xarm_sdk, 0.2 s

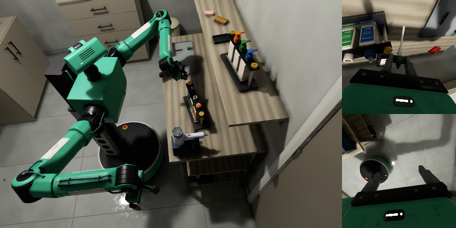R 403 -565 330, 0 0 -100, 0 -100 0, 110. L 523 219 213, 45 35 -82, -15 94 32, 32. Base. Camera 650 -773 1250, -15 55 -82, 99 11 -10
right.set_servo_cartesian([403.2, -565.2, 330.0, -179.9, 0.1, 0.0])
right.set_gripper_position(850)
left.set_servo_cartesian([522.8, 218.8, 213.5, 158.7, 28.6, 178.5])
left.set_gripper_position(245)
base.move(0.0, 0.0, 0.0)

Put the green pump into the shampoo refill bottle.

right.set_servo_cartesian([403.1, -565.2, 330.4, -179.9, 0.0, 0.0])
left.set_servo_cartesian([528.2, 172.6, 247.6, 161.7, 38.9, 182.4])
left.set_gripper_position(202)
base.move(-0.1, 0.1, 0.0)
